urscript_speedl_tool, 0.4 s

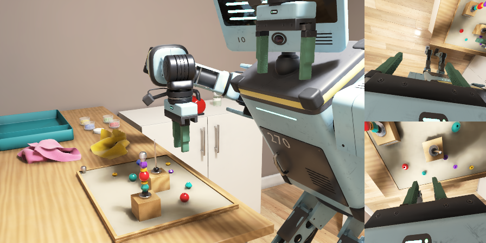R -12 308 938, 0 100 0, -43 0 90, 35. L 189 83 698, 0 100 0, -43 0 90, 110. Base. Camera 445, -1 25 97, 100 3 0

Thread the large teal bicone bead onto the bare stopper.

speedl(in_tool([-0.043, -0.026, 0.145, 0.00, 0.00, 0.00]), a=5) # right
rq_move(173) # right
speedl(in_tool([0.000, 0.000, 0.000, 0.00, 0.00, 0.00]), a=5) # left
rq_move(0) # left
set_base([0.000, 0.000, 0.000])
